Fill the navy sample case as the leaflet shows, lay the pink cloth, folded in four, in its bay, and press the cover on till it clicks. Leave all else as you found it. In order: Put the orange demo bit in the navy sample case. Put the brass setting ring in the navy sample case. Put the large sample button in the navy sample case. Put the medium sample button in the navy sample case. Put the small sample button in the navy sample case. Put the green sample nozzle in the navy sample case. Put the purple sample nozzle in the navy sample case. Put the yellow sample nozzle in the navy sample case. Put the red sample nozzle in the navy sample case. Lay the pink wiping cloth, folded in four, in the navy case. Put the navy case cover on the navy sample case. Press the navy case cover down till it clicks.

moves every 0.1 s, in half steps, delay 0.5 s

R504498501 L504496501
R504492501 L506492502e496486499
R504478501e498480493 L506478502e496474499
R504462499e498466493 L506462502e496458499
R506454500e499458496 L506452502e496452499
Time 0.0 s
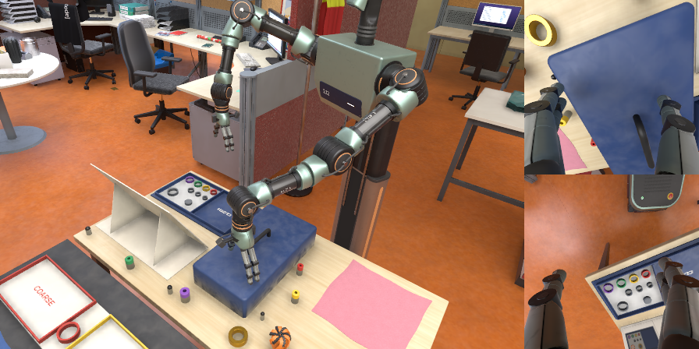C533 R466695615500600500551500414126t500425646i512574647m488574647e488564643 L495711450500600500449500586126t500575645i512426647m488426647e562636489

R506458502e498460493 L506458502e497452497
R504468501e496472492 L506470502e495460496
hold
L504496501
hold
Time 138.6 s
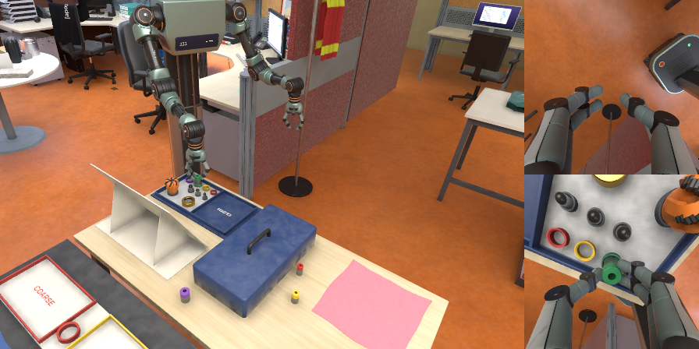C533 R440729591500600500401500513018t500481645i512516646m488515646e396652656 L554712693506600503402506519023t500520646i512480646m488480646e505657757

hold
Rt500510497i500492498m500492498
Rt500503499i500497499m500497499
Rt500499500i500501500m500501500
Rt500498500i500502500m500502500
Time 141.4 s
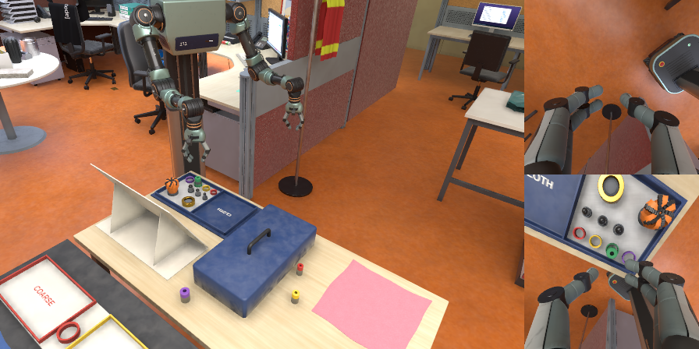C533 R440704592500600500401500513037t500473646i512526647m488527647e396653658 L554712693506600503402506519023t500520646i512480646m488480646e505657757

B511506494
B515508491
B519511489
B523513487
B528515484
B531517482
B535519480
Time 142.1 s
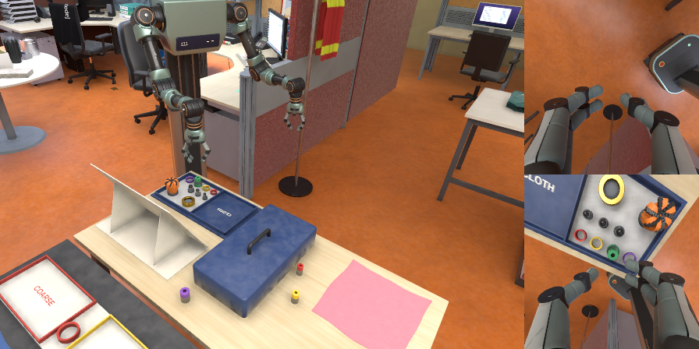C533 R441704589501600500401501514037t500473646i512526647m488527647e398653656 L557712689507600503402506520023t500520646i512480646m488480646e509657753

B539521478
B543522476
B546524473
B550526471
B551527471
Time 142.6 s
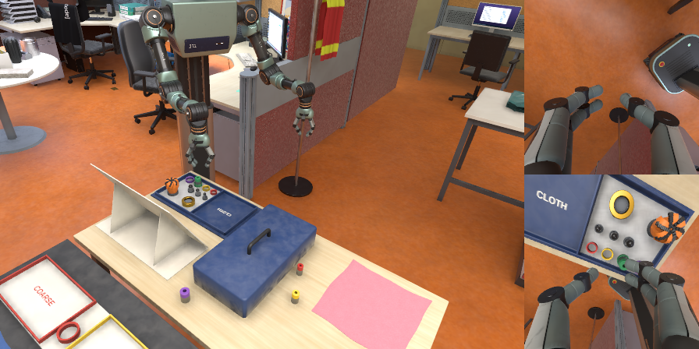C533 R447704579501600500402501520037t500473646i512526647m488527647e409653648 L569712672507600502404506526023t500520646i512480646m488480646e525657739

B556529469
B557530467
B559531466
B562533464
B564533464
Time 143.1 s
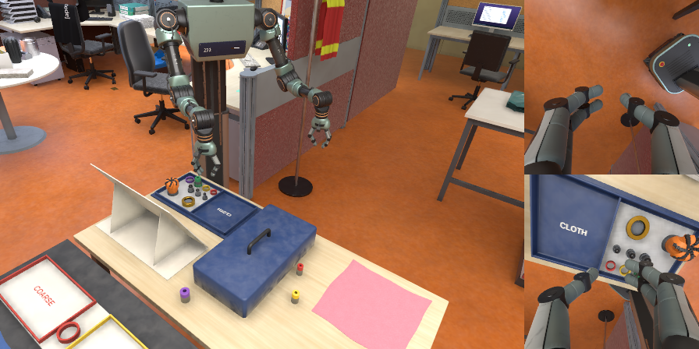C533 R456704562500600500405500530037t500473646i512526647m488527647e424653634 L586712642507600502407506536023t500520646i512480646m488480646e549657713

B566534463
B565533463
B566534462
B568535461
B567535462
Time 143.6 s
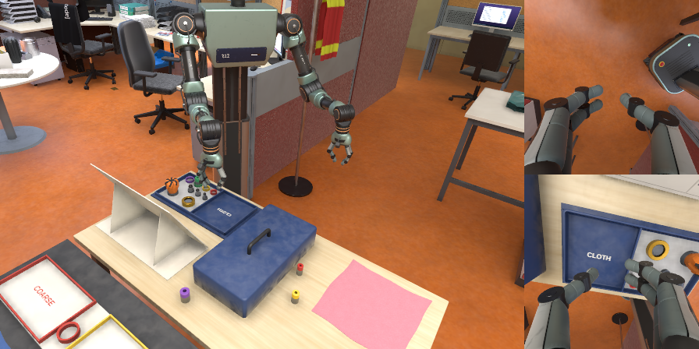C533 R464704539500600500409501542037t500473646i512526647m488527647e442653615 L604712601507600501412506547023t500520646i512480646m488480646e576657676

B568535462
B566534462
B566534462
B567535462
B565534463
